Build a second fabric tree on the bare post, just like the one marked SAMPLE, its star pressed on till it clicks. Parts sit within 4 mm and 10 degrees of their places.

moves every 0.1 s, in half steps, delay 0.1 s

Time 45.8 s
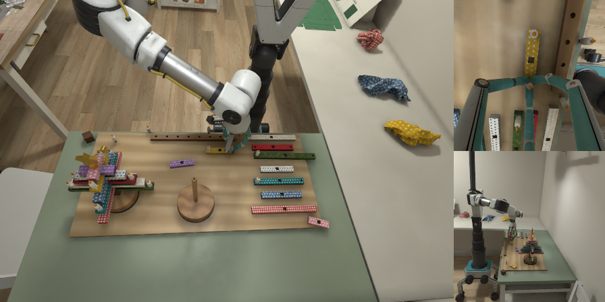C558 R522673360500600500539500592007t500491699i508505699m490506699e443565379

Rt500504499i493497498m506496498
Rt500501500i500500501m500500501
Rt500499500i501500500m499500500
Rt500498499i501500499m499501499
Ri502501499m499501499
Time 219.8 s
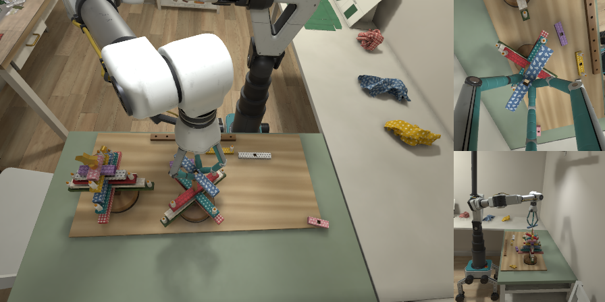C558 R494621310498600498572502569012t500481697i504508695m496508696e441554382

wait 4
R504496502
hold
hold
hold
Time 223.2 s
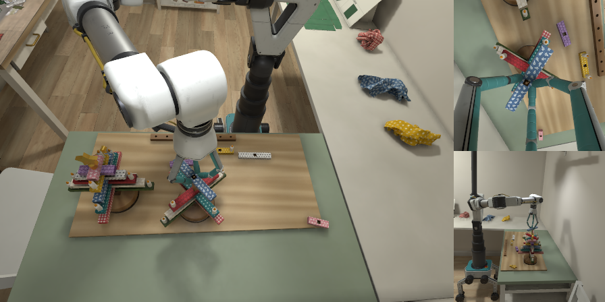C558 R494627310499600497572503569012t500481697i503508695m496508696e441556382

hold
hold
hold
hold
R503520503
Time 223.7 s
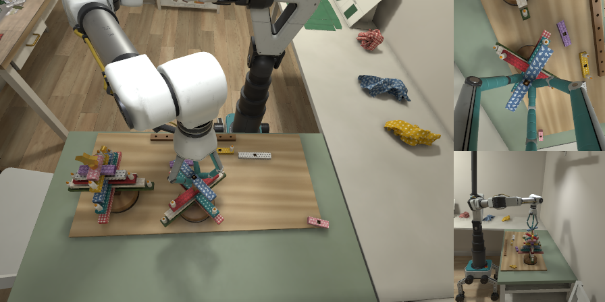C558 R494628310499600497572503569012t500481697i503508695m496508696e441556382

R503542503
R503568503
R501578501
R503570503
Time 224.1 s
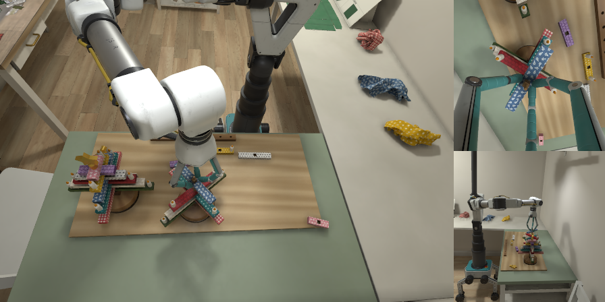C558 R494637310499600498572503569012t500481697i503508695m496508696e440560382

R501552504
R503528503
hold
hold
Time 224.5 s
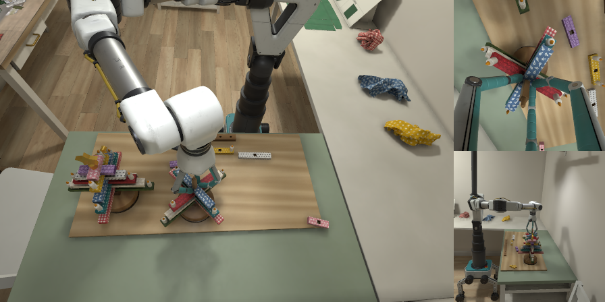C558 R494644310499600498572503569012t500481697i503508695m496508696e440563381

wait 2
Rt500516495i485488493m515488493
Rt500499500i500500501m500500501
Ri501500500m499500500
Rt500499500i501500500m499500500
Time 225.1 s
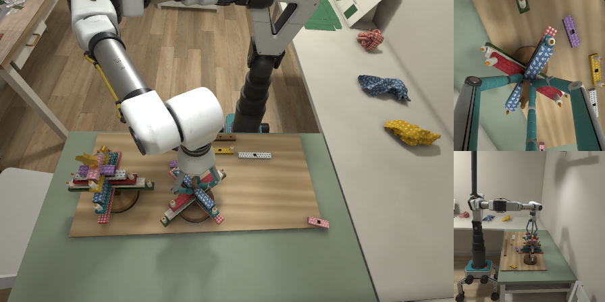C558 R494644310499600498572503569015t500479698i505509696m495509697e440563381

Rt500500499i501500499m499500499
Rt500499499i502501499m498501499
Rt500493500i512504501m488504501
Rt500491502i515504503m484504503
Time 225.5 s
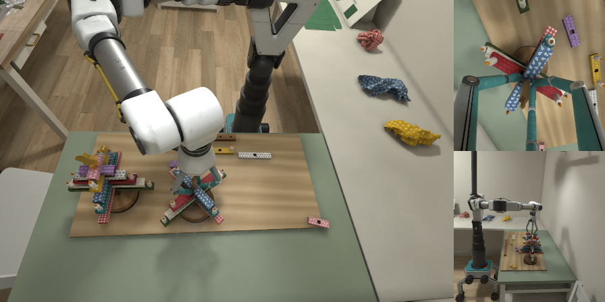C558 R494644310499600498572503569020t500476697i507511695m493511696e440563381

Rt500494502i513503503
Rt500500501
R501488501t500503500i503500501
R501468501t500504500m499500500
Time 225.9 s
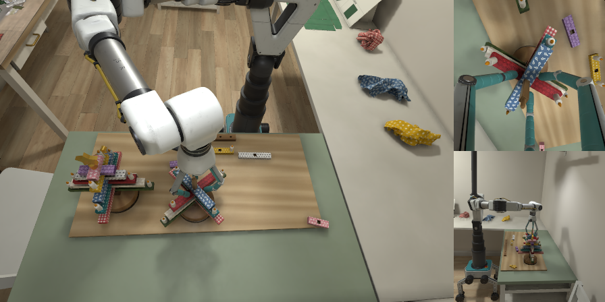C558 R494644310499600498572503569042t500470699i522514699m478514699e440563381

R501440501
R503410503t500501500m499500500
R505392506e507458505
R509388510500496500500
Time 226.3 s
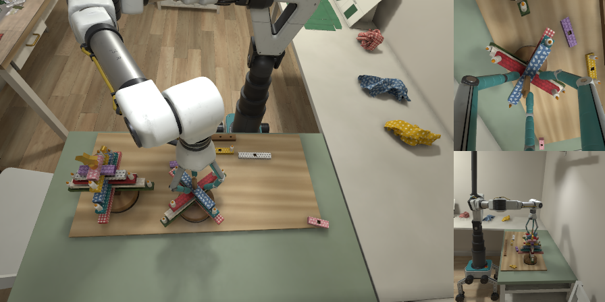C558 R494634310499600497572503569041t500473699i523514699m477514699e440558382

R524406524501490501500
R546438544501478501500
R572476567501468501500
R592510586503458500500
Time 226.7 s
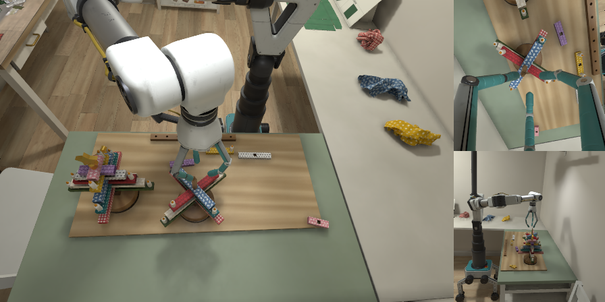C558 R498621314499600497567503574041t500473699i523514699m477514699e441553383

R605536597503452500500
R607556600503450500500e512514484
R607570600503450500500e518514478
R603580598504452499500
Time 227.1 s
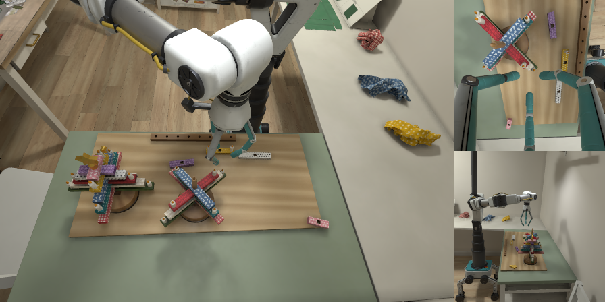C558 R514627329499600498545503589041t500473699i523514699m477514699e443554380

R599588594503454497500
R595596589503456497500
R591604585501458499500
R586612582501460499500
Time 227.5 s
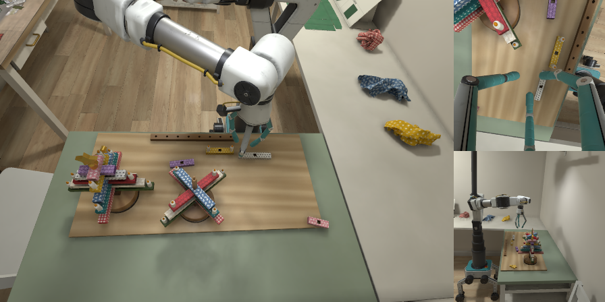C558 R530642344499600499521501598041t500473699i523514699m477514699e450559374

R575616573501466499500e547548457
R560614559501472499500e544550462
R543600542501480499500e531546472
R527582527e521542481
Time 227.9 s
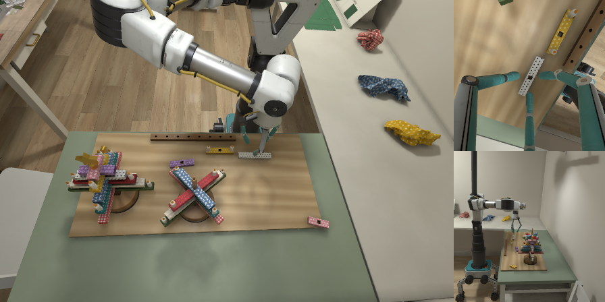C558 R542660355499600500502500600041t500473699i523514699m477514699e459566366

R514556515
R505530506499498499500
hold
hold
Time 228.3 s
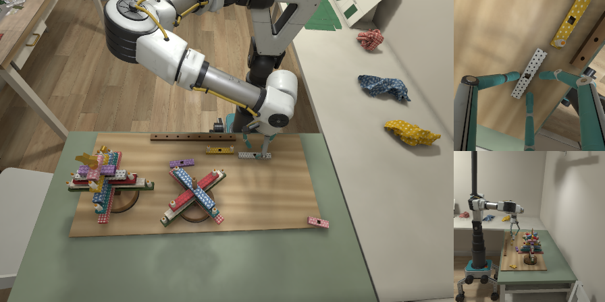C558 R544670357500600500498500600041t500473699i523514699m477514699e460570365

hold
hold
R503514503
R501530504500498500500
R501538504
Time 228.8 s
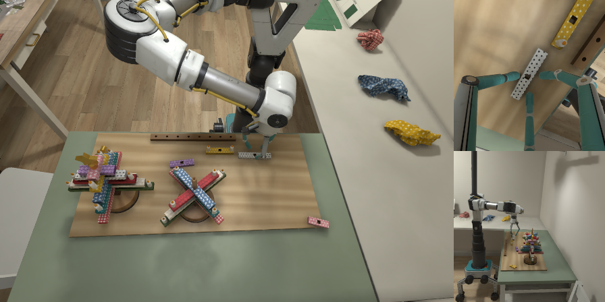C558 R544671357500600500498500600041t500473699i523514699m477514699e460571365

R501534501
R501522501
hold
hold
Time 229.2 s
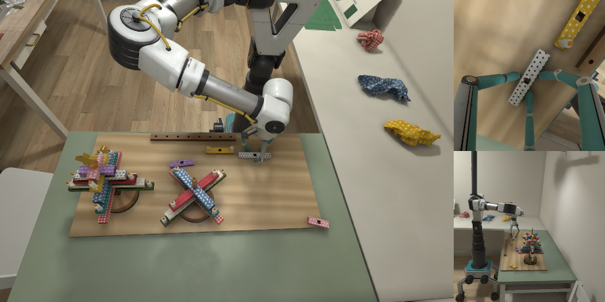C558 R544676357500600500497500600041t500473699i523514699m477514699e461574364

hold
hold
Rt500504500i496497500m503498500
hold
Rt500504500i496498500m503498500
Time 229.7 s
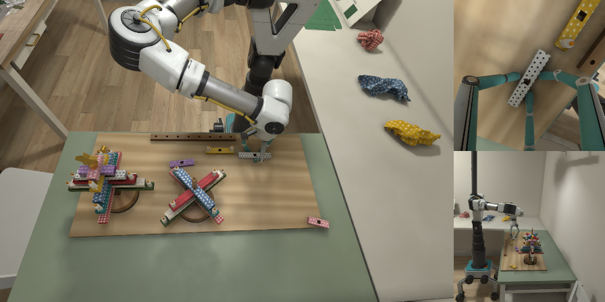C558 R544677357500600500497500600035t500476699i520512699m479513699e461574364

Rt500504500i496498500m503498500
Rt500504500i496498500m503498500
Rt500499500i496497500m503498500
Rt500499500i501500500m503498500
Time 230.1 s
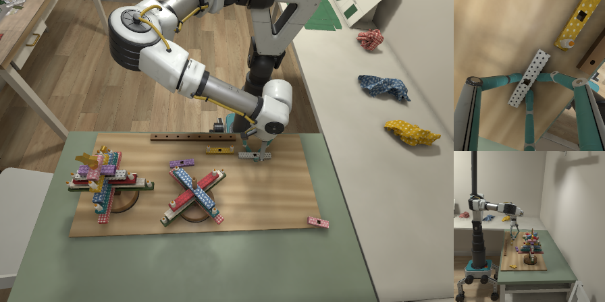C558 R544677357500600500497500600029t500477700i516510700m483511699e461574364

Rm503497500
Rm503497500
Rm504497500
Rt500501500i499499500m500499500
Rt500514496i484490494m515491494
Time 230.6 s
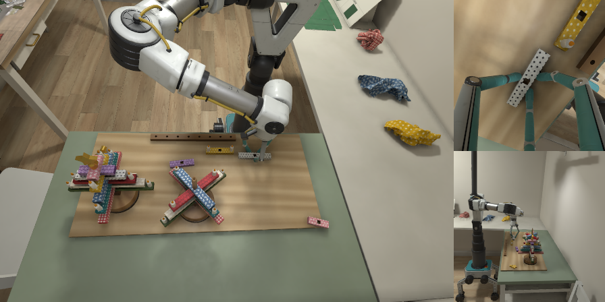C558 R544677357500600500497500600028t500477700i518511700m485509700e461574364

Rt500527490i469481485m529482485
Rt500535485i463477480m537476479
R501486501t500535485i476479486m529478482
R500466500t500533486i478478487m527477483
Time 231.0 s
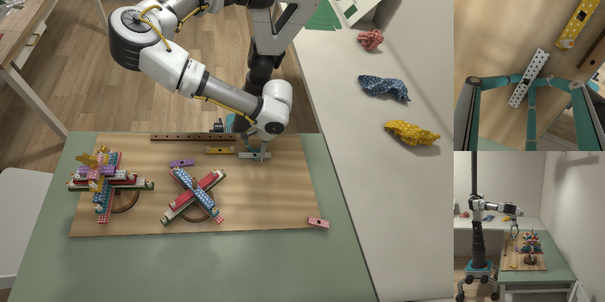C558 R544677357500600500497500600012t500481698i505508695m497508695e461574364

R495434494500498500500t500531488i472479484m527477483
R486402488500494500500i471479483e474450521
R471376475500488500500t500530488
R455362463500482500500
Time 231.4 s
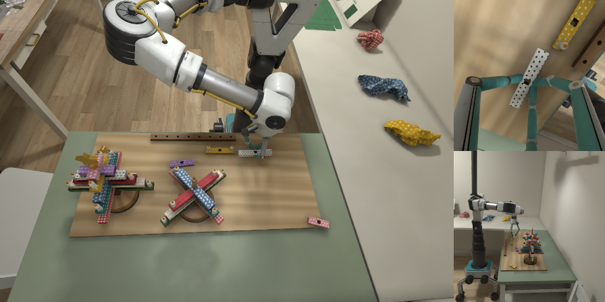C558 R543666355500600500496500600012t500481698i505508695m498509695e457567367

R439360448500474500500
R425364436500470500500
R416372426500464500500
R409380421499462501500
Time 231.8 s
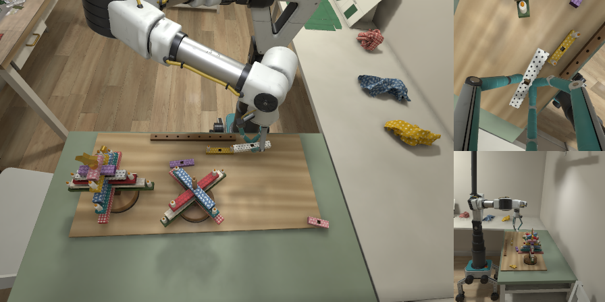C558 R532644347501600500482500598012t500481698i505508695m498509695e447559375

R402390414499460501500e454474548
R398398409499458501500e466476540
R391410405499456501500
R387420400497452500500
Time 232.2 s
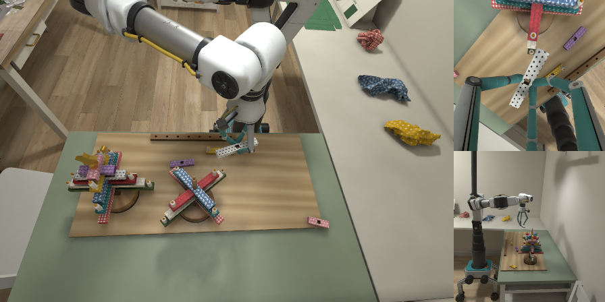C558 R516626332501600499460501592012t500481698i505508695m498509695e441555382

R388440402497452500500
R392464406497456500500
R411494424497464503500
R439520448497474503500
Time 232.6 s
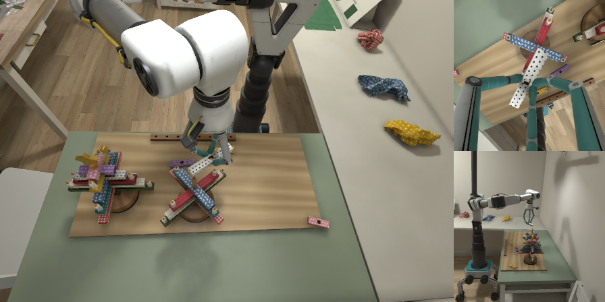C558 R498618316503600499438502579012t500481698i505508695m498509695e439556384

R467530473497484503500
hold
hold
hold
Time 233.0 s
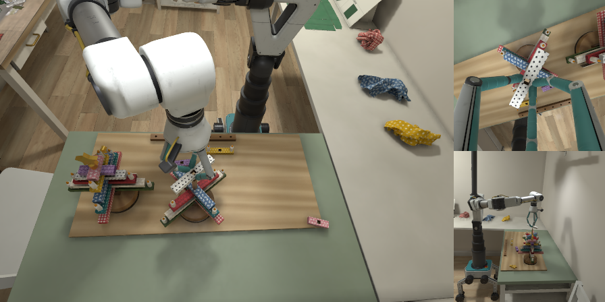C558 R492622310502600498431502572012t500481698i505508695m498509695e439558383

hold
R504508502500506500500
R504516502500512500500
R506524503
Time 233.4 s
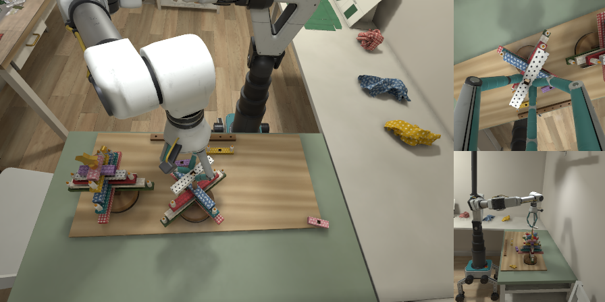C558 R492622310502600498432502573012t500481698i505508695m498509695e439558383

R504524502
R503516503
hold
hold
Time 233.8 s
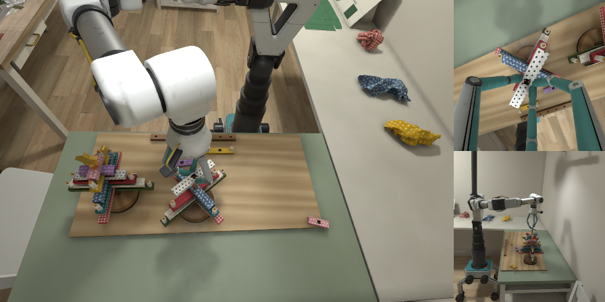C558 R492626310501600498435502576012t500481698i505508695m498509695e439560383

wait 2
R503498503
R503500503
R503504503
R503508503
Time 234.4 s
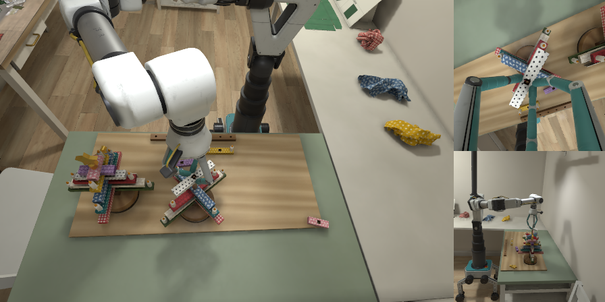C558 R492627310501600498435502576012t500481698i505508695m498509695e439560383

hold
hold
hold
hold
R501516501e497502503
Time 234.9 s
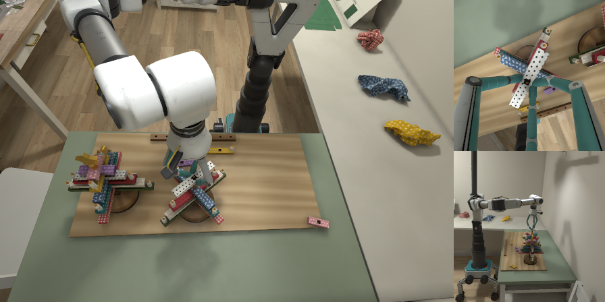C558 R492628310501600498435502576012t500481698i505508695m498509695e438560383

R501534501
R501552501
R503560503
R503552503
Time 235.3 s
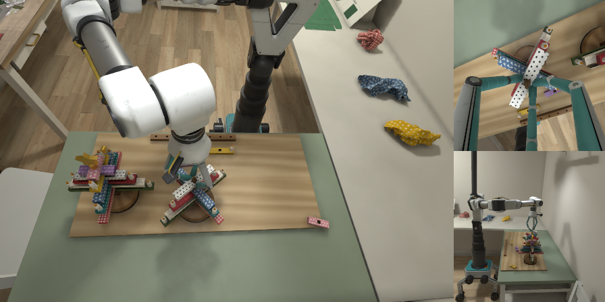C558 R492635310501600498435502576012t500481698i505508695m498509695e438562383

R503538503
R503522503
hold
hold
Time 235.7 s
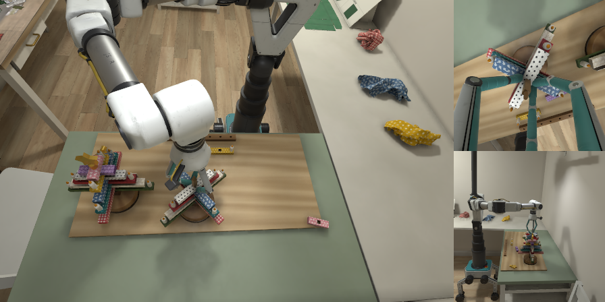C558 R492641310501600498435502576012t500481698i505508695m498509695e438564383

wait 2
Rt500516495i485489493m514488493
Rt500499500i500500501m500500501
Ri501500500m499500500
Rt500499500i501500500m499500500
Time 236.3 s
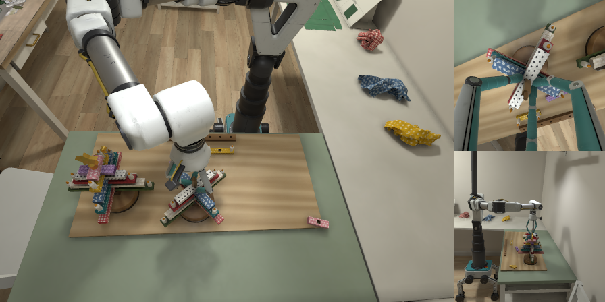C558 R492641310501600498435502576016t500479698i506509697m497510697e438564383

Rt500499499i501500499m499500499
Rt500499500i502501500m498500500
Rt500493500i512504501m486504501
Rt500491502i516504503m480505503
Rt500495501i512503502m484503502
